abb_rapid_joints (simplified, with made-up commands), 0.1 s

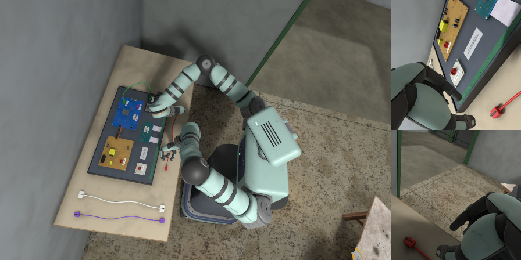R joints 110 52 -112 95 -108 133 6, 431 -267 915, 2 -46 -89, -99 -14 6, 14, tips 13 20 104, 13 58 105, 5 36 63. L joints 130 17 -112 103 -123 101 -104, 436 11 905, -13 45 -89, -98 -19 5, 14, tips 13 -20 105, 13 -58 105, 5 -36 62. Torso joints 195. Base. Camera 482 359 1960, -14 -45 -88, -97 -12 21
T_ROB_R: MoveAbsJ [110.2,52.3,-111.6,94.7,-108.2,132.7,5.9], v10, fine, tool0;
T_ROB_R: g_MoveTo 14.3;
T_ROB_R: Set_thumb [12.7,20.3,104.1];
T_ROB_R: Set_index [13.0,58.1,104.9];
T_ROB_R: Set_middle [5.5,36.3,62.7];
T_ROB_L: MoveAbsJ [129.8,17.0,-111.6,102.6,-122.6,100.8,-103.6], v10, fine, tool0;
T_ROB_L: g_MoveTo 14.1;
T_ROB_L: Set_thumb [12.6,-20.4,104.6];
T_ROB_L: Set_index [12.8,-58.0,104.9];
T_ROB_L: Set_middle [5.5,-36.3,61.9];
Set_torso [195.3];
Set_base [0.0,0.0,0.0];

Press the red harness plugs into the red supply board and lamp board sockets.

T_ROB_R: MoveAbsJ [107.2,48.4,-115.5,91.6,-112.3,133.9,14.8], v200, fine, tool0;
T_ROB_R: g_MoveTo 14.4;
T_ROB_R: Set_thumb [12.8,20.2,104.1];
T_ROB_R: Set_index [13.0,58.2,104.9];
T_ROB_R: Set_middle [5.4,36.3,62.8];
T_ROB_L: MoveAbsJ [129.5,11.7,-113.6,102.4,-126.9,102.4,-107.3], v300, fine, tool0;
T_ROB_L: Set_thumb [12.8,-19.8,103.9];
T_ROB_L: Set_index [12.7,-57.9,104.9];
T_ROB_L: Set_middle [5.5,-36.6,61.6];
Set_torso [192.7];
Set_base [0.0,-0.1,0.0];
